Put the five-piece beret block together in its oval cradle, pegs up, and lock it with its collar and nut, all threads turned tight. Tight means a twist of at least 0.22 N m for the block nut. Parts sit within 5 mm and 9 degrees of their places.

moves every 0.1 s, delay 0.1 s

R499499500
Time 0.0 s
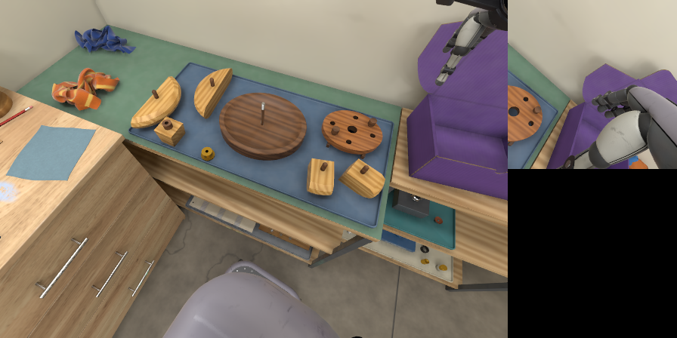C561 R579562334500600500553500585080t513490603i518589604m503590605r489590602e573520239 E532561

Rt500499500i500502500
Rt500493497i500508496m500505498r500502499
Rt499486493i500515491m500512493r500508496
Rt500483490i500517489m500517489r500515490
Rt498486489i500515488m500516488r500516489
Rt499492492i500510491r500510492
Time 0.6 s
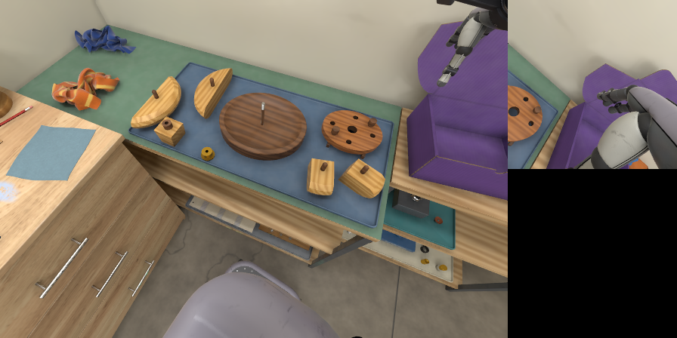C561 R579562334500600500553500585080t512474595i518603597m503604597r489601596e573520239 E532561

Rt501497495i500505494r500507494
hold
Rt501500500i500499501m500499501r500501500
R498506498t500507506i500489508m500490507r500490508
R496517495500502500500t500512509i500487509m500488509r500488509
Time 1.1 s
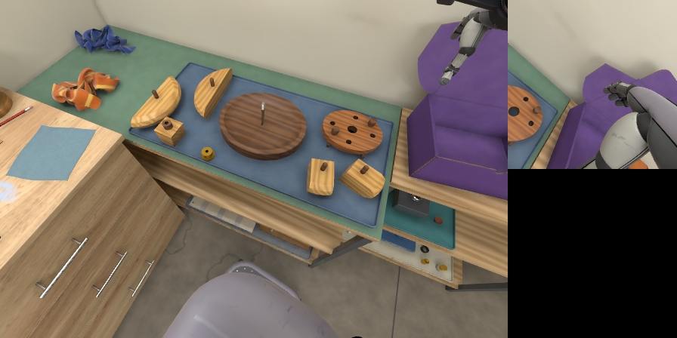C561 R579563334500600500553500585080t513471591i518607593m503608593r489608591e573520239 E532561

R495533491500503500500t500510508i500487509m500488509r500487509
R493547488500505500500t500506505i500488508m500488508r500488507
R492558486500506500500t500503502i500488506m500488505r500488505
R492563484500506500500t500504502i500493503m500489503r500495503
R491565484500506500500t500506503i500496501m500495501r500497501e496500507
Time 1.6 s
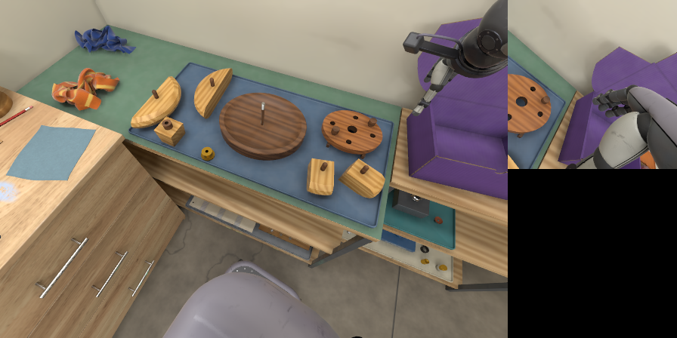C561 R577579330500600500558500582080t513482599i518588604m503590604r489589602e574520237 E532561

R491565483500506500500t500508504i500497501m500496501r500496500
R491565483500506500500
R491565483500506500500t500505502
R492562484500506500500t500504501
R492557486500506500500t500504501
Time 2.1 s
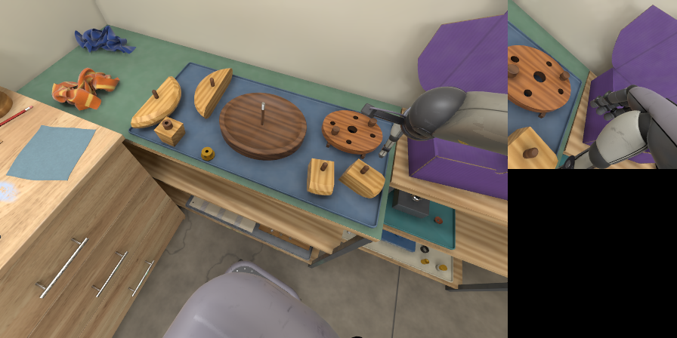C561 R574607323500600500565500576080t512491604i518585605m503584606r489585602e572521242 E532561

R493546489500505500500t500504501i500497500m500499499
R495534491500504500500t500501501i500499500m500500499
R496521494i500501500m500501500
hold
hold
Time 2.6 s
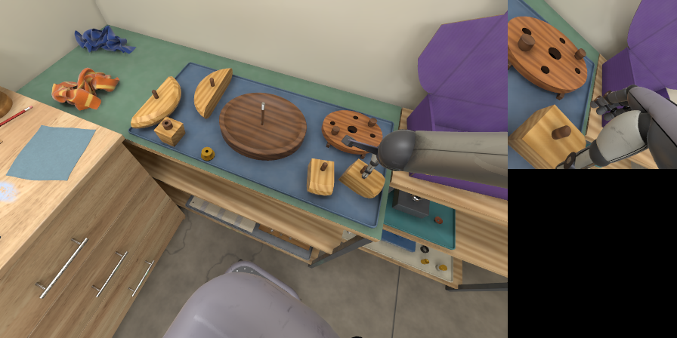C561 R572623319500600500569500572078t513494605i517585606m503585605r489585602e572526250 E532561

hold
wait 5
R499509500
R500520500
R500530499
R500532500t500504500i500497500m500496500r500496500
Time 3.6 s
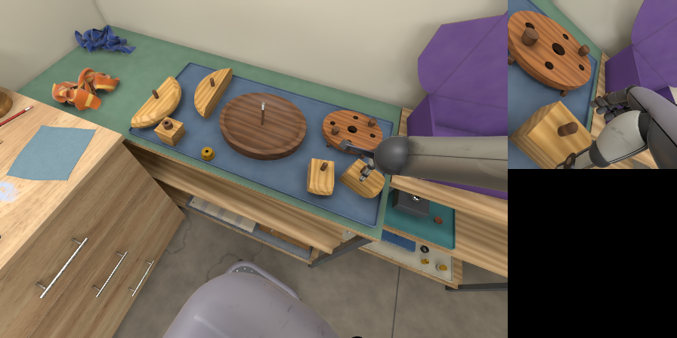C561 R572627319500600500569500572078t513494605i517585606m503585605r489585602e572528252 E532561

R500529500500500499500m500495500r500495500
R499524500t500504500i500497500m500495500r500495500
R499515500t500503500i500497500m500495500r500495500
Rt500504500i500497500m500495500r500495500
Ri500497500m500495500r500495500
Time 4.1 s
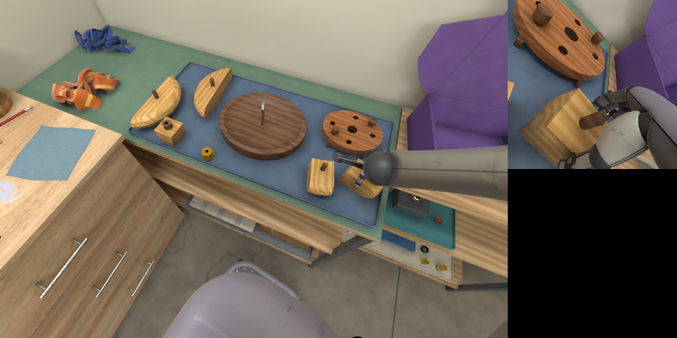C561 R572638319500600500569500572066t513500605i517579606m503578605r490578602e574536257 E532561

Rt500503500i500497500m500495500r500495500
Rt500503500m500500499r500499500
Rt500499500i500497500m500501500
Rr500501500
Ri500497500
Rt500505500i500499500m500498500r500499500
Rt500514500i500495500m500496499r500498500
Rt501522499i500490500m500494499r500497500
Rt501522499i500489500m500494500r500496500
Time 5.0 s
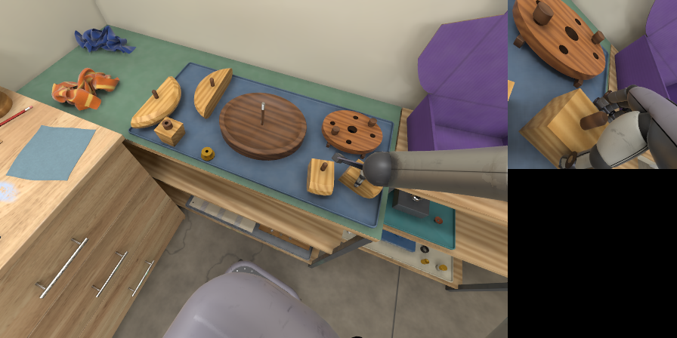C561 R572638319500600500569500572058t513504605i517575606m503575605r489575602e574536258 E532561

Rt501522498i500487499m500492499
hold
Rm500492499
Ri500488500r500496500
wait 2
R499486500
R498472501
R495453504e491471482
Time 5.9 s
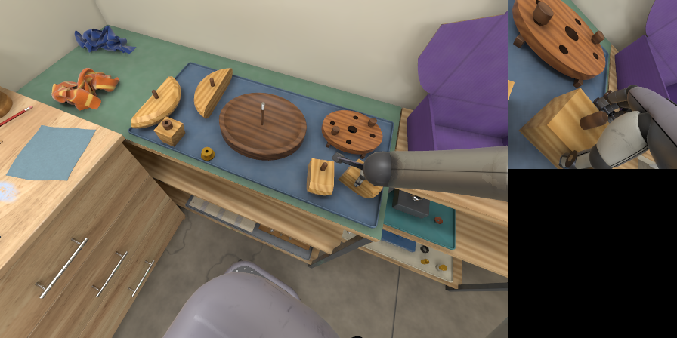C561 R572638319500600500569500572058t514504605i517574606m503574605r489574602e574536257 E532561

R489442507500498500500
R478441517500496500500
R467449526500493500500t499522498
R455467537500492500500
R448484542500490500500
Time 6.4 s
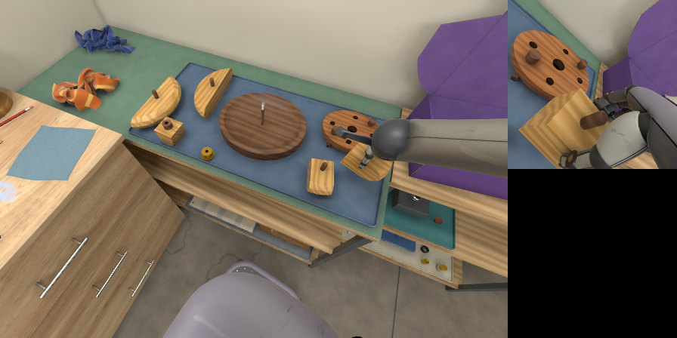C561 R567617324500600500567500575058t514504605i517574606m503574605r489574602e568524252 E532561

R445499545500490500500
R445508546500489500500
R445512546500490500500
R445513546500490500500
R444513545500490500500
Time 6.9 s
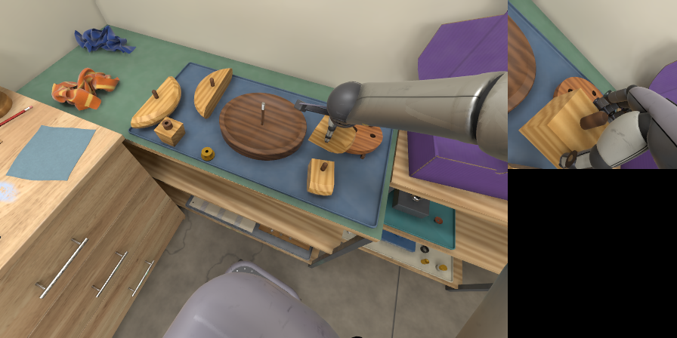C561 R545615342501600499555500583058t513504605i517574606m503574605r489574602e557529265 E532561

R445513544501489500500
R449514541501490500500
R456516536501491501500e477544524
R470518525t498522498r501496500e487541518
R484519514501497500500e496533511
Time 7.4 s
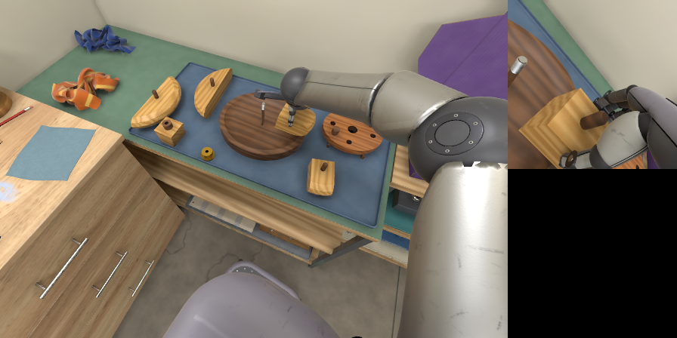C561 R524621360501600499542501591058t513504605i517574606m503574605r489574602e545545278 E532561

R495514505e501520506
hold
hold
hold
hold
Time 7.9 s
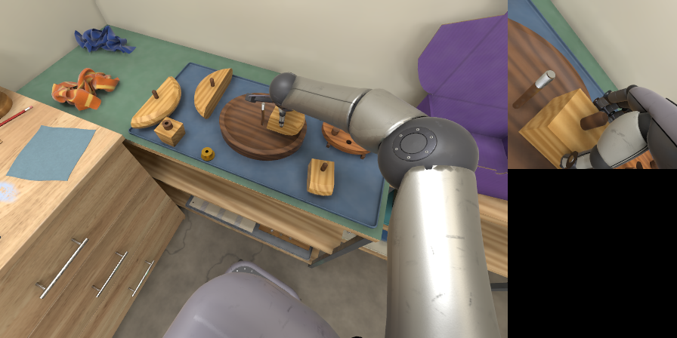C561 R520627364501600500540500592058t512504605i517574606m503574605r490574602e544554281 E532561

hold
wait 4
R500504498
R500509498501499500500
R499513498t500522498m501493500
R499512499e502510502
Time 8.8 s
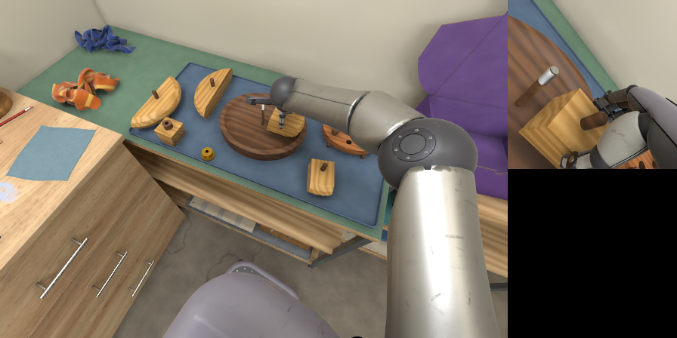C561 R520629364500600500540500592058t512504605i517574606m503574605r490574602e544555281 E532561

R499510499e503510501
R500508499e505511501
hold
R500502499
hold
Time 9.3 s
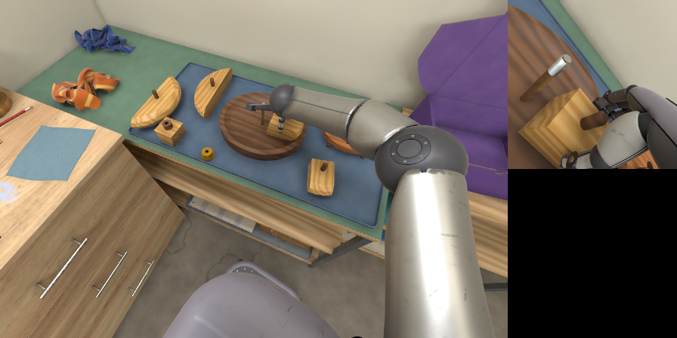C561 R520633364500600501539499592058t512503605i518574606m504574605r490574602e545559281 E532561

Rt501522498
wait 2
Rt500511500i500494500m500496500r500498500
R500496499t499500500i500499500m500499500r500500501
R500488498t500499500i500502500m500502500r500502500
R501478496500502500500i500501500m500501500r500501500
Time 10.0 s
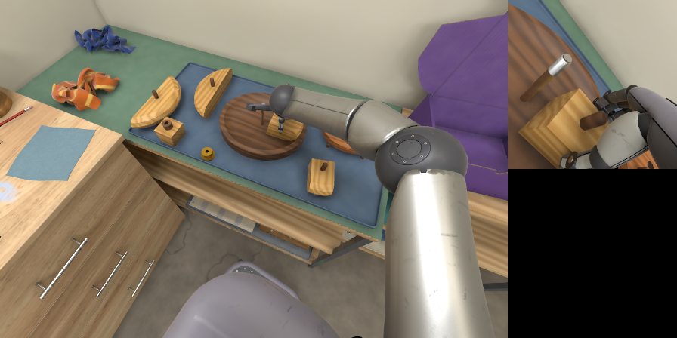C561 R520633364501600501539499592059t513502604i518574606m504574605r490575602e545559281 E532561

R507472486500511500500t500499500i500502500m500502500r500502499
R513472473500523501500t500498500i500503500m500503500r500503500
R521481460500535501500t500493500i500508500m500509500r500509500
R526490451500543500500
R529497446500548500500i500505500
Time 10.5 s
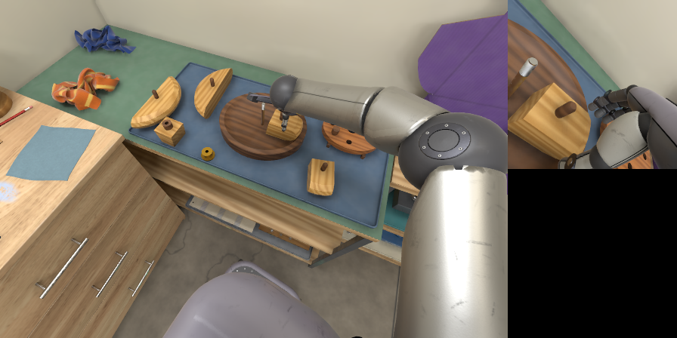C561 R523624357500600501557500582069t512498604i518580606m504580606r490580602e548549279 E532561

R530500444500550500500
R530501444499550500500
R530501445499549500500
R527501449499545500500
R524501456499539500500
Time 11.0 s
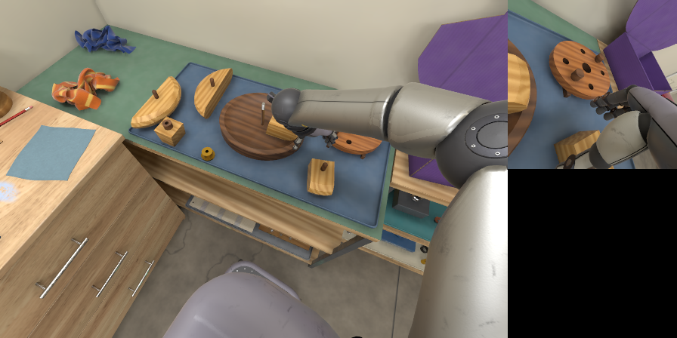C561 R537623332499600501598500519078t513494604i518585606m504585605r490585602e553541274 E532561

R518501466499531500500
R513501475499522500500
R507500485499513500500
hold
hold
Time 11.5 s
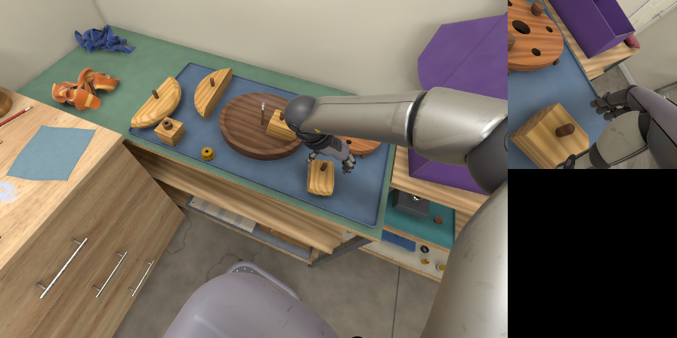C561 R543624320499600501598501483078t513494604i518585606m504585605r490585602e557540272 E532561

hold
hold
hold
R499510500
R499521501499500499500
R499530501
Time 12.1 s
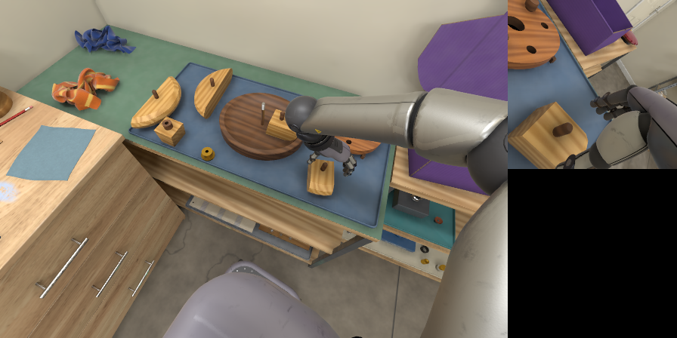C561 R543625320500600501598501482078t513494604i518585606m504585605r490585602e557541272 E532561

R499531501t500505500i500499500m500496500r500496500
R499528500i500498500r500495500
R499524499t500505500i500498500m500496500r500495500
R499515499t500504500i500497500m499495500r500495500
Rt500505500i500497500r500495500
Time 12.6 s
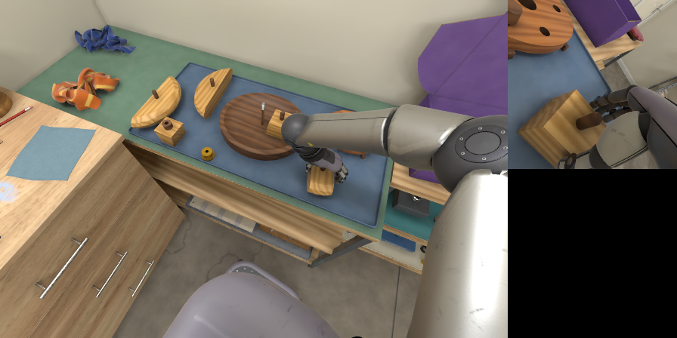C561 R543637321500600500598500482069t513500605i518582606m504580605r490579602e555548276 E532561

Rt500505500i500497500m500495500r500495500
Rt500505500i500497500m500495500r500495500
R499500500t500499500m500495500r499500500
Ri500498500m500501500
R499500500i500498500r500501500
Ri500498500
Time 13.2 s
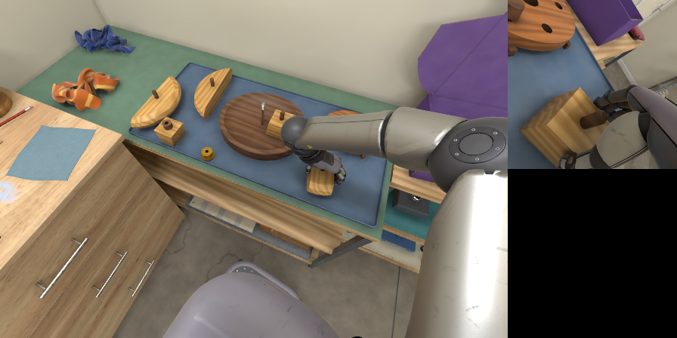C561 R543638321500600500598500482062t513501604i518577606m503576606r489576602e555550277 E532561

Ri500498500
Rt500504501i500501500m500499500r500499500
Rt500513500i500496500m500496499r500498500
Rt501521499i500491500m500494499r500497500
Rt501522498i500489500m500494499r500496500
Rt501522498i500488500m500492500
Rr500496500
hold
Rr500496500
hold
R500498499
R499491499
R499481500
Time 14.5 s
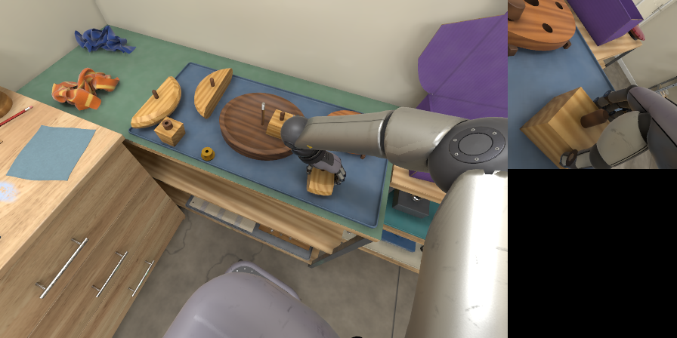C561 R543638320500600500598500482058t513505605i518575606m503575605r489575602e555550277 E532561

R500466500500502500500
R502453499500505500500
R506446498500514500500t499522498
R510444497500523500500
R513451497500529500500e501483491
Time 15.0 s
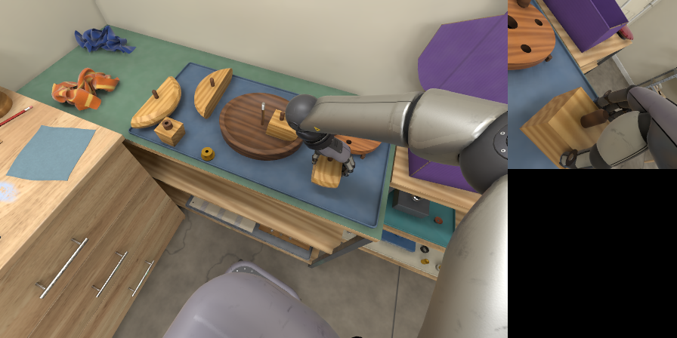C561 R544623320500600500596500473058t513505605i518575606m503575605r489575602e556542273 E532561

R513460497500530500500
R511471498500525500500
R508480498500519500500
R504488499500512500500
hold
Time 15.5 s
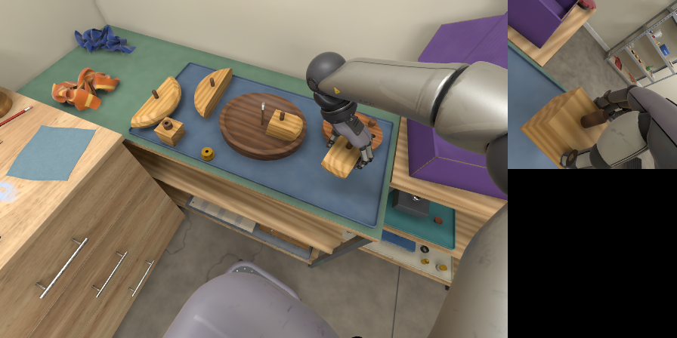C561 R549608319500600500579500439058t513505605i518575606m503575605r489575602e557537270 E532561

R500497499
hold
hold
B500503504
B501514516
B501530533
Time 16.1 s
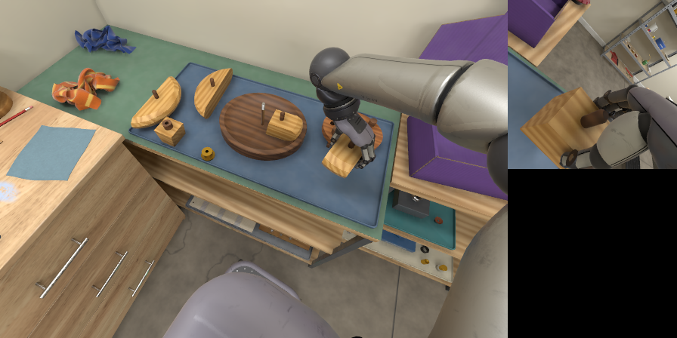C561 R550608319500600500578500438058t513505605i518575606m503575605r489575602e557537270 E532561

B501545549
Rt498521498m501493499r501496500 B501553560
B501555562
B501551557
B500540545
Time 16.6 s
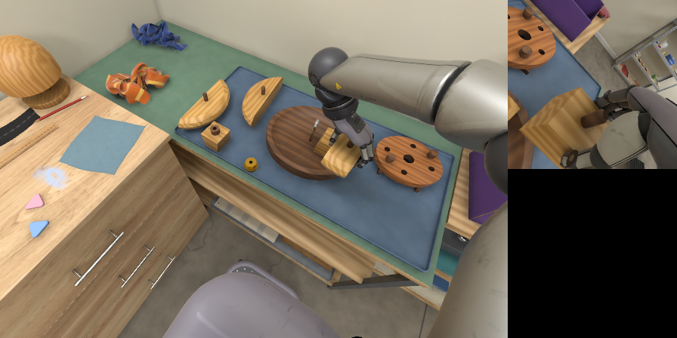C561 R549608319500600500578500438058t512505605i518575606m504575605r490575602e557537269 E532561

B500525529
B500509513
B501501510
Rt501522498i499489500 B502500518
B503503530
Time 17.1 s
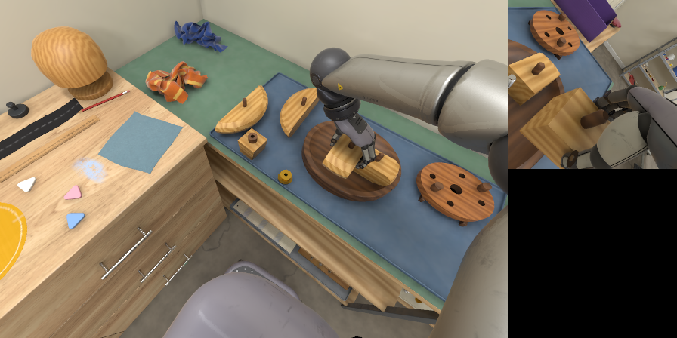C561 R550608319500600500578500438058t512505605i518575606m504575605r490575602e558537270 E532561

B503505542
B503507552
B504507561
B505508568
B505508575
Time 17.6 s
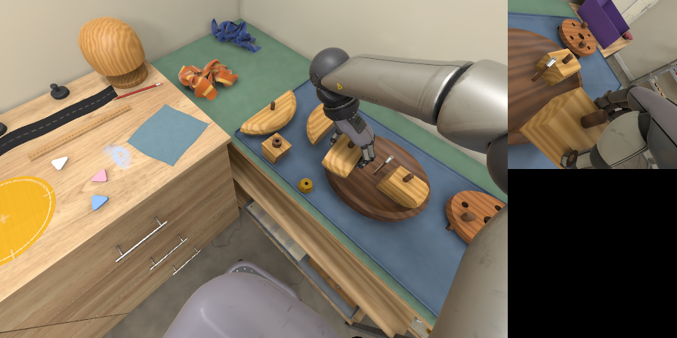C561 R550608319500600500578500438058t513505605i517575606m504575605r490575602e557537270 E532561

B505509579
R498499500 B506509582
B506510582
B506510581
B505509578
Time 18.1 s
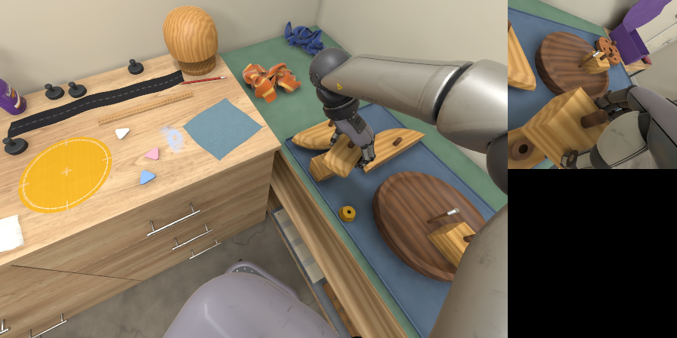C561 R550608319500600500578500438058t513505605i517575606m504575605r490575602e557537270 E532561

B505508574
B504508567
B504507559
B503506551
B503504541
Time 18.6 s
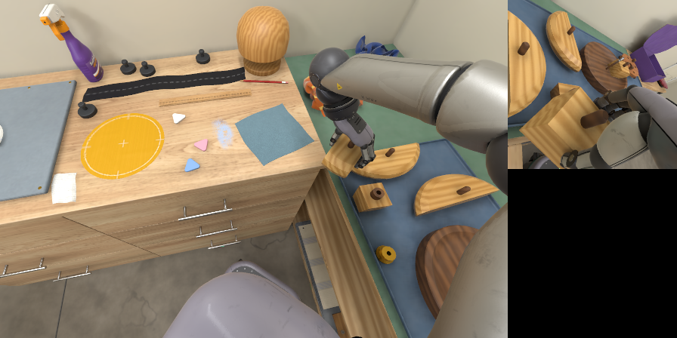C561 R550608319500600500578500438058t513505605i517575606m504575605r490575602e556537271 E532561

B502503530
B502502518
hold
hold
hold
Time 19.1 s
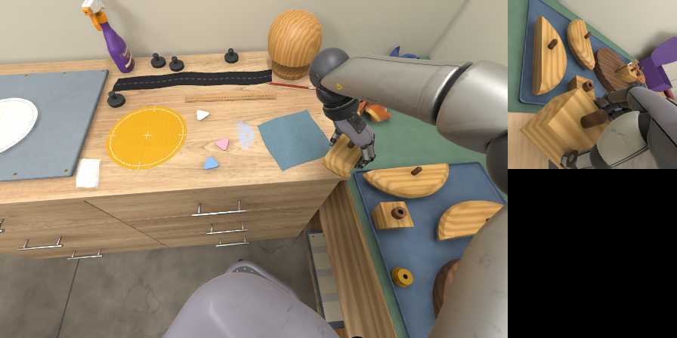C561 R550608319500600500578500438058t513505605i517575606m504575605r490575602e557537270 E532561

hold
hold
hold
E491500
E469500
E438500
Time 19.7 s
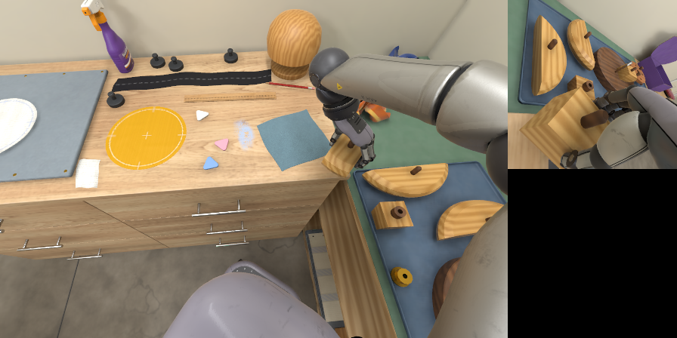C561 R549608320500600500579500438058t513505605i517575606m504575605r490575602e557537270 E531561

E405500
Rt502522498i500489500m499493500r499496500 E376500
E355500
E344500
E343500
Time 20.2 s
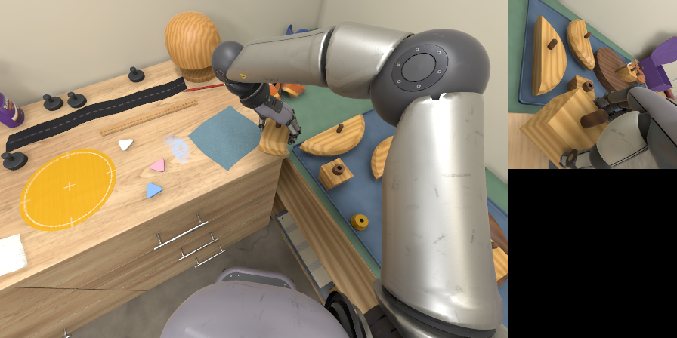C561 R501608334500600500598500482058t514505605i517575606m503575606r489575602e531537294 E504561

E353500
Rt499522498r501496500 E373500
E402500
E437500
hold
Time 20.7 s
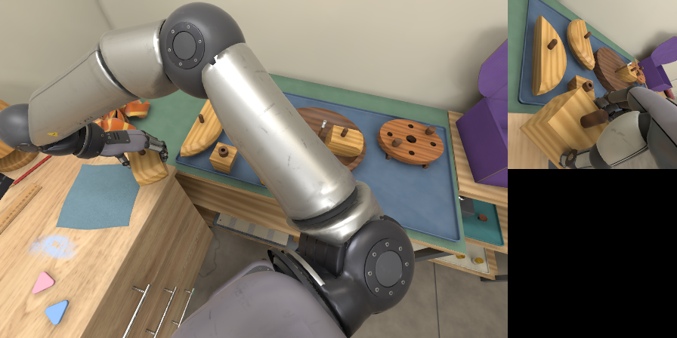C561 R430608311500600500585500553058t514505605i517575606m503575606r489575602e479537302 E461561

hold
hold
Rt498522498m501493499
hold
hold
